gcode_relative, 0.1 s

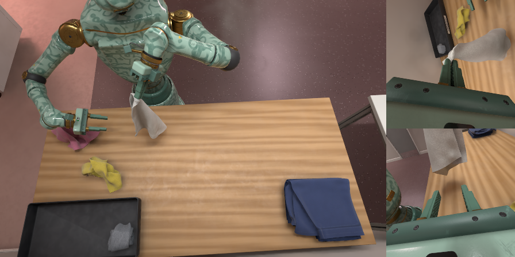R 456 -160 183, 5 93 -36, 100 -4 1, 46. L 470 56 429, 53 -47 -71, -54 46 -70, 3. Base. Camera 882 211 1108, -36 3 -93, 10 99 0

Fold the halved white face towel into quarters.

T1 G91 G1 X-0.3 Y1.7 Z0.6 A0.9 B-0.1 C0.0 S46.0
T2 G91 G1 X-0.2 Y1.5 Z1.5 A0.0 B-0.2 C-2.1 S0.0
